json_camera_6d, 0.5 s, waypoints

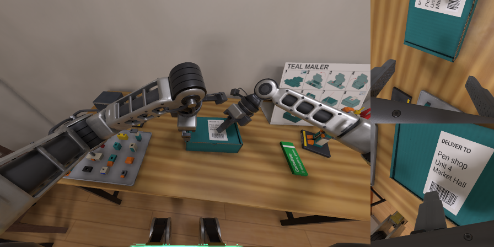R 144 24 505, -54 62 57, 72 -1 69, 0. L 8 -7 428, 2 31 95, -4 95 -31, 110. Base. Head 0 48. Camera 1261, 0 -67 -74
{"right": {"position": [0.144, 0.024, 0.505], "rotation": [-0.438, -0.781, 0.446, 0.721, -0.009, 0.693], "gripper": 0.000}, "left": {"position": [0.008, -0.007, 0.428], "rotation": [0.999, 0.034, -0.033, -0.043, 0.950, -0.309], "gripper": 0.110}, "base": [0.000, 0.000, 0.000], "head": [0.001, 0.839]}

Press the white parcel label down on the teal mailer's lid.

{"right": {"position": [0.203, -0.023, 0.461], "rotation": [-0.443, -0.776, 0.449, 0.719, -0.008, 0.695], "gripper": 0.083}, "left": {"position": [0.009, -0.007, 0.428], "rotation": [0.999, 0.034, -0.033, -0.043, 0.950, -0.309], "gripper": 0.110}, "base": [0.000, 0.000, 0.000], "head": [0.001, 0.838]}
